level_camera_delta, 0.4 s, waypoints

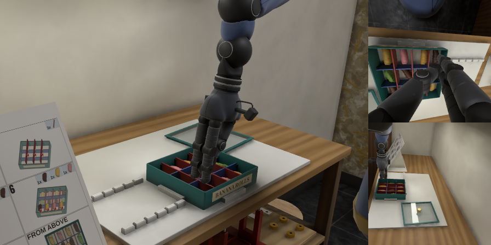R 85 440 937, -13 98 -12, -68 -18 -71, 0, tips 0 25 174, 15 28 191, -15 30 192. Base. Camera 533, 2 34 94, 100 -5 0

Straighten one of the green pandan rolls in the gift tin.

R459501540t500518483i500492499m500490499 B500500500
